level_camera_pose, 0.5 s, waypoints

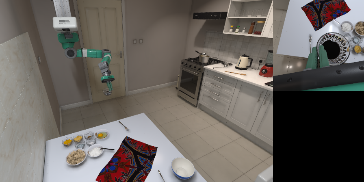R -232 574 1193, 29 82 -50, -71 -16 -68, 7. Base. Camera 958, 0 44 90, 100 1 0
R442643548529582450429484432007 B500500500

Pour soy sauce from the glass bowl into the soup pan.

R442643548530582451429485431000 B500566540
